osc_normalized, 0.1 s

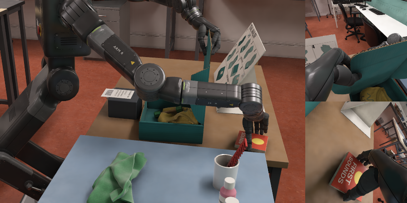R 526 -548 788, 12 -11 -99, 65 76 -1, 95, tips 15 -11 123, 21 99 125, 4 100 125, -12 100 122, -27 89 109. L 461 -311 1028, -29 -53 -80, -87 49 0, 0, tips 15 -38 124, 21 -51 126, 5 -51 123, -12 -50 120, -27 -50 109. Base. Camera -210 -1507 1468, 33 84 -43, 94 -35 3

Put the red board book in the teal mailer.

[0.000, -0.003, 0.021, 0.004, -0.008, 0.000, -0.68, 0.000, 0.000, 0.000, 0.000, 0.000, 0.000, 0.000, 0.000, 0.000, 0.000, 0.000, 0.000, 0.000, 0.000, 0.000, 0.000, 0.000, 0.000, 0.000, 0.000, 0.000, 1.00, 0.000, 0.000, 0.000, 0.000, 0.000, 0.000, 0.000, 0.000, 0.000, 0.000, 0.000, 0.000, 0.000, 0.000, 0.000, 0.000, 0.000, 0.000]
